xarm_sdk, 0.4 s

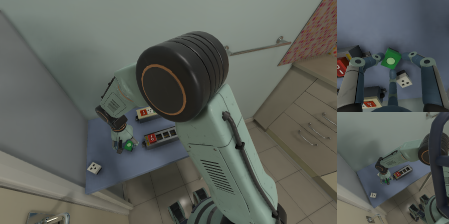R 404 232 42, 0 0 -100, 71 71 0, 46, tips 0 -30 147, 27 16 147, -27 16 147. Base. Camera 45 177 630, 60 -27 -76, -42 -91 0
arm.set_servo_cartesian([403.6, 232.1, 41.6, 180.0, -0.1, 134.9])
arm.set_gripper_position(272)
arm.move_thumb(0.0, -29.9, 147.3)
arm.move_index(26.9, 15.9, 147.0)
arm.move_middle(-26.9, 15.7, 146.7)
base.move(0.0, 0.0, 0.0)

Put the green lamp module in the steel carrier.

arm.set_servo_cartesian([403.3, 231.9, 47.2, 180.0, -0.1, 134.9])
arm.set_gripper_position(157)
arm.move_thumb(0.0, -22.3, 143.8)
arm.move_index(16.9, 9.7, 142.6)
arm.move_middle(-18.1, 10.5, 143.4)
